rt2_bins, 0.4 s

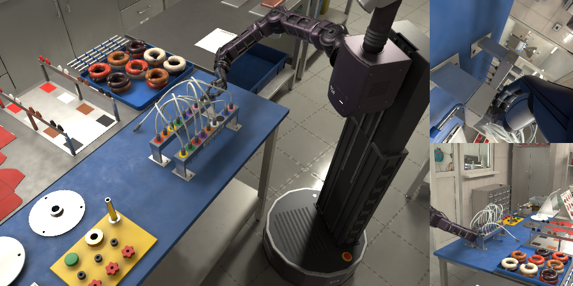R 491 -297 118, 87 42 -24, -44 90 -3, 9, tips 10 27 104, 22 48 105, 6 49 105, -8 36 47, -18 35 43. Base. Camera 758 843 1077, -17 -66 -73, -97 25 0

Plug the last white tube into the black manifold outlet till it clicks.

0 128 129 132 128 128 128 211 123 98 142 132 145 135 130 143 135 128 128 128 128 128 128 128 128 128
